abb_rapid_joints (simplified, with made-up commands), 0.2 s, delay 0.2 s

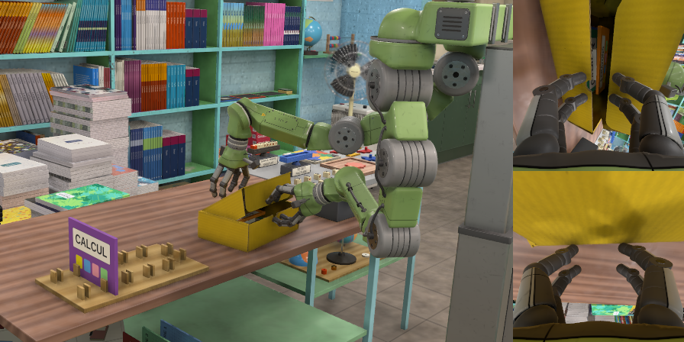R joints -17 40 16 47 139 113 72, 679 -38 97, 19 -2 -98, 6 100 -1, 57, tips 18 -37 146, 18 37 147, -18 37 147, -18 -37 146. L joints -47 -27 25 104 115 68 34, 483 -3 95, 89 -5 -46, 46 -3 89, 37, tips 19 27 147, 18 -26 147, -18 -25 146, -18 25 147. Torso joints 718. Base. Camera -445 1568 675, 52 -82 -25, -84 -55 4
T_ROB_R: MoveAbsJ [-16.6,40.0,16.4,46.5,138.7,113.0,72.3], v10, fine, tool0;
T_ROB_R: g_MoveTo 57.5;
T_ROB_R: Set_thumb [18.2,-36.5,146.2];
T_ROB_R: Set_index [18.4,36.9,146.8];
T_ROB_R: Set_middle [-18.4,36.8,146.6];
T_ROB_R: Set_ring [-18.4,-36.9,146.5];
T_ROB_L: MoveAbsJ [-46.5,-26.7,24.6,104.1,115.2,67.9,34.1], v10, fine, tool0;
T_ROB_L: g_MoveTo 36.8;
T_ROB_L: Set_thumb [18.5,27.1,147.2];
T_ROB_L: Set_index [18.4,-25.7,146.7];
T_ROB_L: Set_middle [-18.4,-25.2,146.2];
T_ROB_L: Set_ring [-18.4,25.2,146.8];
Set_torso [717.8];
Set_base [0.0,0.0,0.0];

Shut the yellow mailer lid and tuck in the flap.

T_ROB_R: MoveAbsJ [-17.1,34.2,21.0,51.4,136.1,118.4,69.2], v150, fine, tool0;
T_ROB_R: g_MoveTo 56.8;
T_ROB_R: Set_thumb [18.4,-36.5,147.1];
T_ROB_R: Set_index [18.4,37.2,146.9];
T_ROB_R: Set_middle [-18.4,37.4,147.3];
T_ROB_R: Set_ring [-18.4,-37.3,146.9];
T_ROB_L: MoveAbsJ [-47.6,-26.2,22.9,103.2,111.3,66.2,39.1], v40, fine, tool0;
T_ROB_L: g_MoveTo 40.1;
T_ROB_L: Set_thumb [18.5,29.3,147.8];
T_ROB_L: Set_index [18.4,-26.9,146.7];
T_ROB_L: Set_middle [-18.4,-26.0,146.2];
T_ROB_L: Set_ring [-18.4,26.0,146.7];
Set_base [0.0,0.1,0.0];
